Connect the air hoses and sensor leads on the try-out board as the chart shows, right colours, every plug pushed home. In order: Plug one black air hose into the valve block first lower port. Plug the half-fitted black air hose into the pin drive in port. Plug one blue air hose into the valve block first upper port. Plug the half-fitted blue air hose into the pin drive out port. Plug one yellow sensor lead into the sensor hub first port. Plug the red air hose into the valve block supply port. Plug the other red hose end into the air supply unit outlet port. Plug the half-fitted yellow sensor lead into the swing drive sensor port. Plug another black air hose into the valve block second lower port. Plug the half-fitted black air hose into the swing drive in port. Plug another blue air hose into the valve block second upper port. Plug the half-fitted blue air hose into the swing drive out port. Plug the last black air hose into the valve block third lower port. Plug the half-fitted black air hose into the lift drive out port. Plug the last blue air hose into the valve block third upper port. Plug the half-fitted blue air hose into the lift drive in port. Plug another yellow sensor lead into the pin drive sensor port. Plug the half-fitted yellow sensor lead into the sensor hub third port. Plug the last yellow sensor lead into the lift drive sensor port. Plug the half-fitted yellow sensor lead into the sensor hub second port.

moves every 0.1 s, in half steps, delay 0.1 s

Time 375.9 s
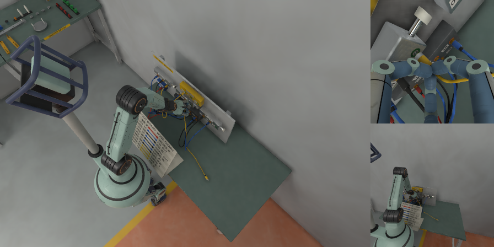C565 R494831432555576534454561435002t500492629i508503633m491502634e436707375

R516498519508498492500
R518498517m514494490
R513500514502500499500i486493490
hold
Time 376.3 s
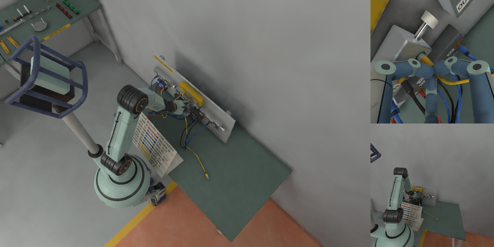C565 R495831433558573537458566438001t500493629i508504633m491504634e437708376

Rt500502499
hold
hold
R507500506
R502500500m515493490
